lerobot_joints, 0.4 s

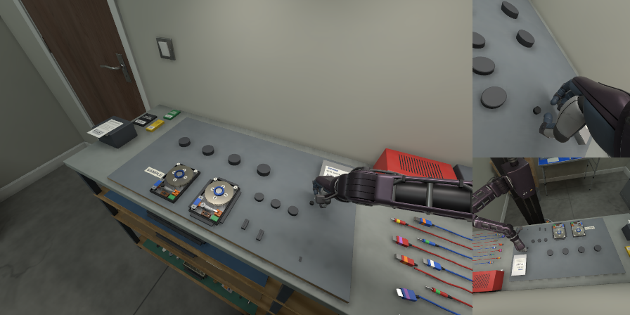R joints 106 69 -132 119 41 -46 75, 470 -272 875, 0 0 -100, 100 -1 0, 9, tips 15 24 90, 15 55 91, 6 37 62, -8 34 55, -18 33 50. Torso joints 643. Base. Camera 134 -7 1370, 73 -3 -68, -5 -100 0
{"j1.pos": 106.3, "j2.pos": 68.7, "j3.pos": -132.2, "j4.pos": 119.1, "j5.pos": 41.2, "j6.pos": -46.0, "j7.pos": 74.9, "grip.pos": 11, "thumb_x.pos": 14.8, "thumb_y.pos": 24.5, "thumb_z.pos": 90.2, "index_x.pos": 14.7, "index_y.pos": 55.1, "index_z.pos": 91.5, "middle_x.pos": 5.7, "middle_y.pos": 37.0, "middle_z.pos": 62.1, "ring_x.pos": -8.4, "ring_y.pos": 34.0, "ring_z.pos": 55.3, "little_x.pos": -17.7, "little_y.pos": 33.3, "little_z.pos": 50.0, "t1.pos": 643.3, "forward.pos": 0.0, "left.pos": 0.0, "turn_left.pos": 0.0}

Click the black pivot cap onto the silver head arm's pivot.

{"j1.pos": 100.8, "j2.pos": 67.9, "j3.pos": -127.6, "j4.pos": 118.9, "j5.pos": 39.2, "j6.pos": -47.1, "j7.pos": 75.9, "grip.pos": 11, "thumb_x.pos": 14.8, "thumb_y.pos": 24.6, "thumb_z.pos": 90.2, "index_x.pos": 14.7, "index_y.pos": 55.2, "index_z.pos": 91.4, "middle_x.pos": 5.7, "middle_y.pos": 37.0, "middle_z.pos": 62.2, "ring_x.pos": -8.4, "ring_y.pos": 33.3, "ring_z.pos": 54.6, "little_x.pos": -17.6, "little_y.pos": 32.6, "little_z.pos": 50.5, "t1.pos": 641.7, "forward.pos": 0.1, "left.pos": 0.1, "turn_left.pos": 0.0}
